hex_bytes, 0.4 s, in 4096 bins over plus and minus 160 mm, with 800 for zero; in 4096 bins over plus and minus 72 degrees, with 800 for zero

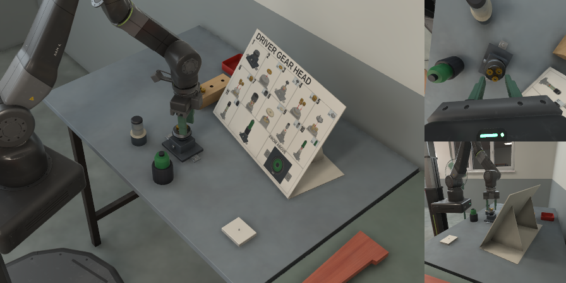R -73 1146 1333, 1 100 0, 35 0 94, 44. Base. Camera 2022, 0 67 74, 100 0 0

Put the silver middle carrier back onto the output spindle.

81F88F6DB803805777879800800800
